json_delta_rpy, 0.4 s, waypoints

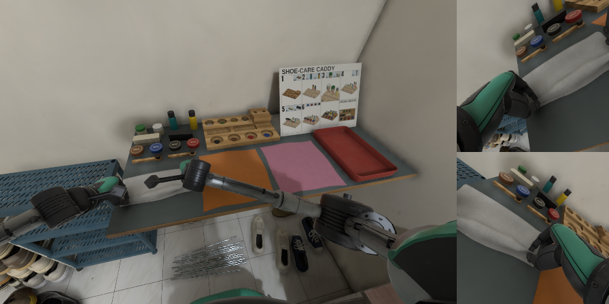R 470 43 21, 8 11 -99, 99 6 9, 0, tips 15 40 123, 17 54 124, 6 45 63, -10 43 56, -22 41 51. L 449 243 21, 8 -10 -99, -100 -5 -8, 0, tips 17 -40 123, 17 -54 124, 7 -44 63, -10 -43 56, -22 -42 51. Base. Head -12 42. Camera 98 -18 515, 70 -16 -70, -21 -98 1

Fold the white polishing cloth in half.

{"right": {"position": {"x": -3.3, "y": 0.1, "z": -0.2}, "grip": 0.06, "thumb": {"thumb_x": -0.1, "thumb_y": -14.0, "thumb_z": 1.0}, "index": {"index_x": -1.2, "index_y": 13.0, "index_z": 1.0}, "middle": {"middle_x": 0.0, "middle_y": 0.0, "middle_z": 6.1}, "ring": {"ring_x": 0.0, "ring_y": -4.2, "ring_z": 6.2}, "little": {"little_x": 1.0, "little_y": -1.0, "little_z": 3.0}}, "left": {"position": {"x": -2.8, "y": -0.1, "z": 0.7}, "grip": 0.07, "thumb": {"thumb_x": -1.9, "thumb_y": 14.0, "thumb_z": 1.0}, "index": {"index_x": -1.8, "index_y": -14.0, "index_z": 1.0}, "middle": {"middle_x": 0.0, "middle_y": 1.0, "middle_z": 8.0}, "ring": {"ring_x": 0.0, "ring_y": 3.0, "ring_z": 8.0}, "little": {"little_x": 1.0, "little_y": 2.0, "little_z": 6.0}}, "base": {"forward": 0.0, "left": -0.1, "turn_left": 0.0}, "head": {"pan": -0.1, "tilt": 0.0}}
